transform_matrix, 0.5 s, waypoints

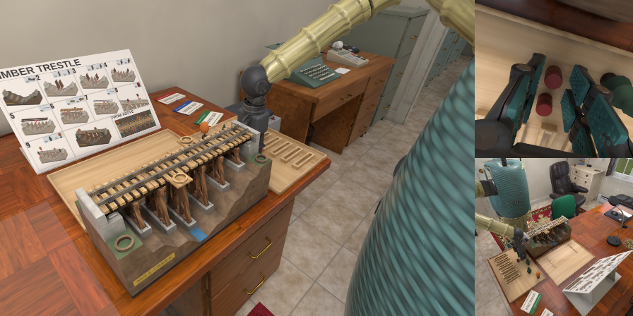R 646 -133 45, 0 0 -100, 98 17 0, 30. Base. Camera 111 330 525, 64 -50 -58, -59 -81 4
matrix: -0.174 0.985 0.004 0.646 0.985 0.174 -0.003 -0.133 -0.004 0.004 -1.000 0.045; gripper: 0.030
base: 0.000 0.000 0.000

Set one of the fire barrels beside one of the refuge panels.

matrix: -0.174 0.985 0.005 0.646 0.985 0.174 -0.002 -0.132 -0.003 0.005 -1.000 0.032
